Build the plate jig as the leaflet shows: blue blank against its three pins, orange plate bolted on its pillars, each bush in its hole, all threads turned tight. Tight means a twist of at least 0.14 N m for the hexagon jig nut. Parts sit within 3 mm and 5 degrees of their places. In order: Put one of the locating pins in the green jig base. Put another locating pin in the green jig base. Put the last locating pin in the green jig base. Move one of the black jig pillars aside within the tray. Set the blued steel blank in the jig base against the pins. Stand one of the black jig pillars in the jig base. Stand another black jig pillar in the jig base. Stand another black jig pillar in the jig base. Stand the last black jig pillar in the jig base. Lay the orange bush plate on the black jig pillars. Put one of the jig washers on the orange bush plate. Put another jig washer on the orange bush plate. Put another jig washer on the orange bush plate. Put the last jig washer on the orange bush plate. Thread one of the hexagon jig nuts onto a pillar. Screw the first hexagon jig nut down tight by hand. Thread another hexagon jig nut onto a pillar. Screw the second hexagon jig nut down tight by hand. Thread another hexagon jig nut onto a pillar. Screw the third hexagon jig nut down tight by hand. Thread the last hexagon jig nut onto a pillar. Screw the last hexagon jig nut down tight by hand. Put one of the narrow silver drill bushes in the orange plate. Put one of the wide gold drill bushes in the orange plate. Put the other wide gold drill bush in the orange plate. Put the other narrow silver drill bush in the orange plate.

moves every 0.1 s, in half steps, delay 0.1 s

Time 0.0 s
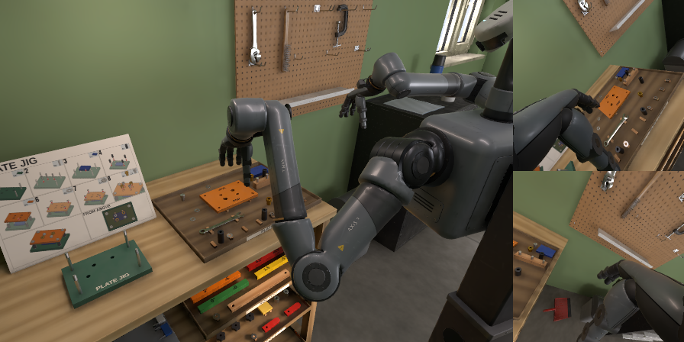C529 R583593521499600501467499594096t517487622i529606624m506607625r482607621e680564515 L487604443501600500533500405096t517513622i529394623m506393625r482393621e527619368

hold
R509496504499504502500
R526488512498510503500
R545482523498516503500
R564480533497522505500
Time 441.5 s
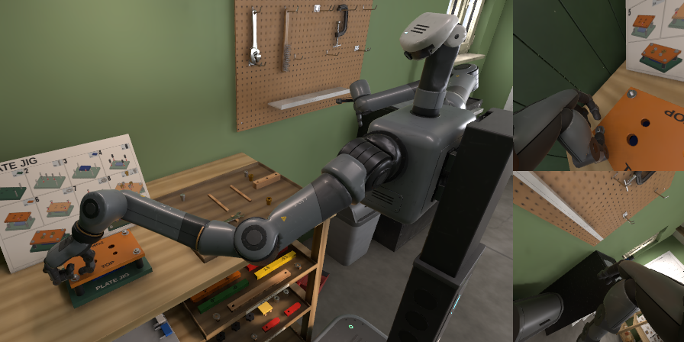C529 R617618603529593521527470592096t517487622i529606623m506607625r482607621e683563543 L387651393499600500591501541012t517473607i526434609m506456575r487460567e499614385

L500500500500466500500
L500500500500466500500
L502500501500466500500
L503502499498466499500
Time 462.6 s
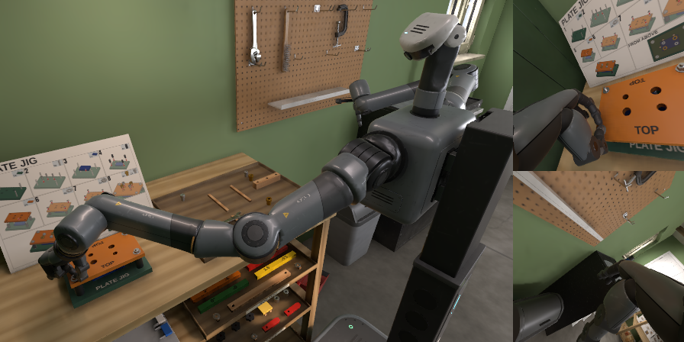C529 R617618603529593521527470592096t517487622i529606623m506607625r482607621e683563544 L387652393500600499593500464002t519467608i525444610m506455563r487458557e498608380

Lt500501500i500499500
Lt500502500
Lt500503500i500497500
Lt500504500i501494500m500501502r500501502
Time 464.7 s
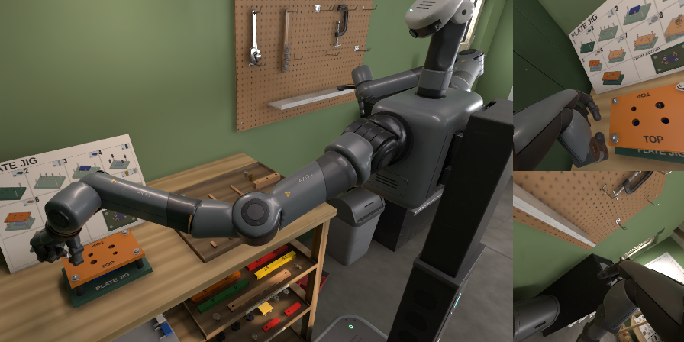C529 R617603603529593521527470592096t517487622i529606623m506607625r482607621e683549543 L387637393500600499593500464011t517473608i526435609m506456575r487460566e498594380

R501464498e500464500 L502464501e502464501
R500458500e500460500 L500460500e501460498
R500464500e500462500 L500464500e500462500
R500464500e500464500 L500464500e500464500
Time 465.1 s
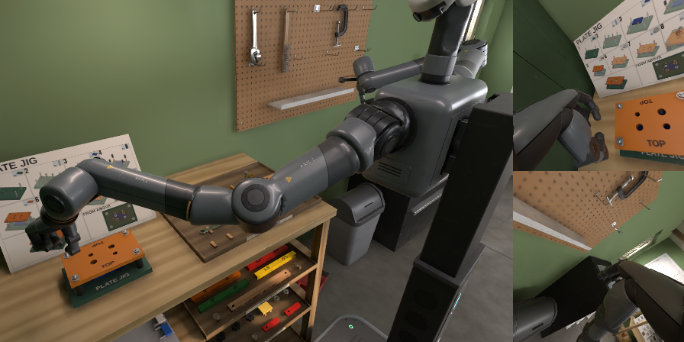C529 R617595603529593521527470592096t517487622i529606623m506607625r482607621e683541543 L387629393500600499593500464011t517473608i526435609m506456575r487460566e498586380

R500466500e500464500 L500466500e502466501
R500466500e500464500 L500466500e502466501
R500474500e499468502 L500474500e502468501
R501488498e499478502 L500484500e502478501
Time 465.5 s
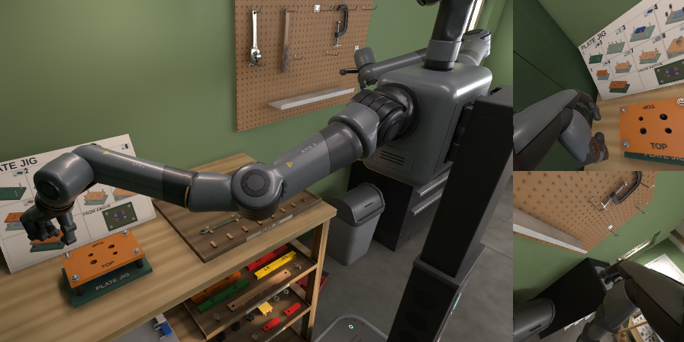C529 R617588603529593521527470592096t517487622i529606623m506607625r482607621e683534543 L387622393500600499593500464011t517473608i526435609m506456575r487460566e498579380

R500496500e499492502 Le502492504
L500500500
hold
hold
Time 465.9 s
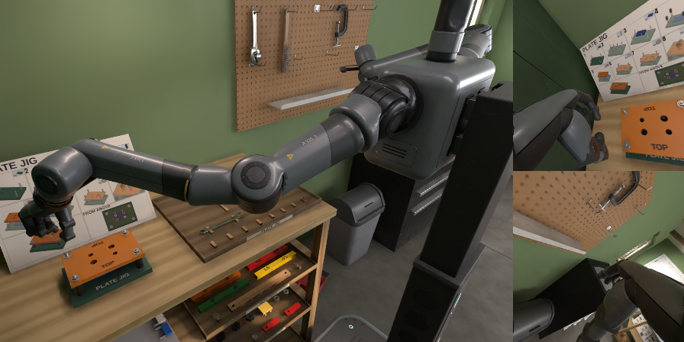C529 R617586603529593521527471592096t517487622i529606623m506607625r482607621e683531544 L387620393500600499593500464011t517473608i526435609m506456575r487460566e498576380

L515502510t500499500i500501500
L533504522
L552510534t501496499i500504499m500500498r500500499
L565512543500502500500t500499500i500501500m500501500r500500501
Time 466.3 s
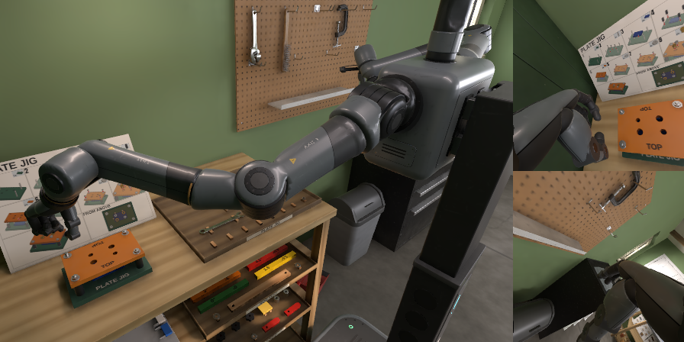C529 R617586603529593521527470592096t517487622i529606623m506607625r482607621e683531544 L390621395500600499593500464010t517472608i526435609m506456575r487460566e501579377

L579516555500512500500t500497499i500503499m500500499r500500499
L587516561500524500500t500500501i500499501m500500501r500500501
L589518562500528500500t500500499i500501500r500499500e550522464
L588520563501530498500t500501501i500499501r500500501
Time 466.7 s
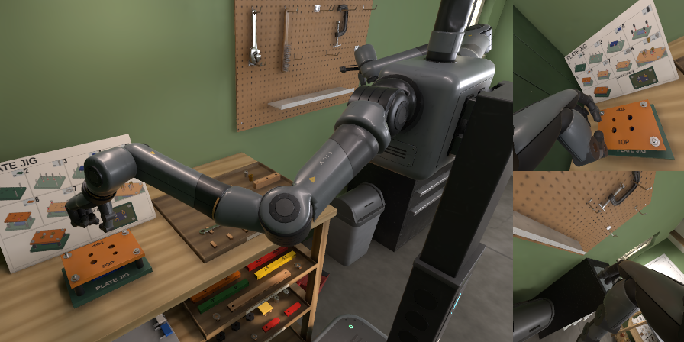C529 R617586603529593521527470592096t517487622i529606623m506607625r482607621e683531544 L406624406499600499590501456006t517469607i525438608m506456574r487460566e513586368

L589520564501530498500t500501500
L589520564501530498500
L589520564499530497500
L591520565499530497500
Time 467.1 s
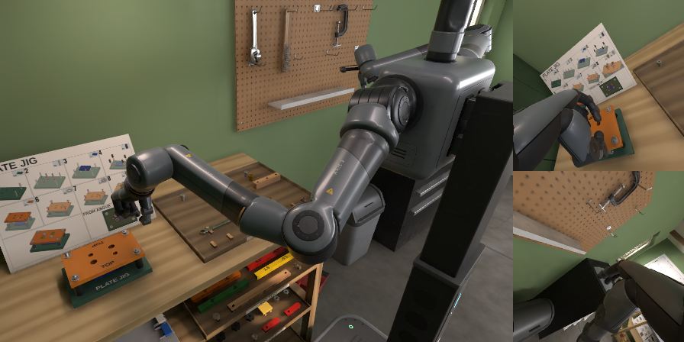C529 R617586603529593521527470592096t517487622i529606623m506607625r482607621e682531544 L425628420499600500578501438007t517471607i525437609m506456575r487460567e523590362

L589520564501530498500
L588520563501530498500
L589520564501530498500
L588520563500528500500
